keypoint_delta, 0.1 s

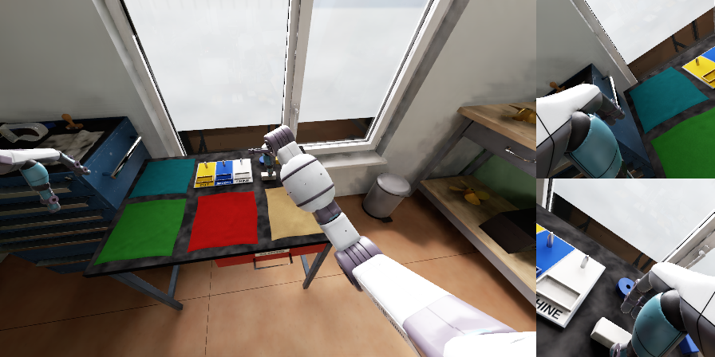R 4 559 628, 1 100 0, -13 0 99, 51, tips 22 23 153, 30 94 155, 6 94 154. L -593 394 357, 0 100 0, 17 0 -99, 119, tips 21 13 152, 30 -130 154, 6 -130 154. Base. Head -10 45. Camera 1425, 0 71 71, 100 0 0

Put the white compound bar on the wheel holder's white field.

R499519499499499504501499495t500503500i500496500m500499500 L500500500 B500500500 E501500
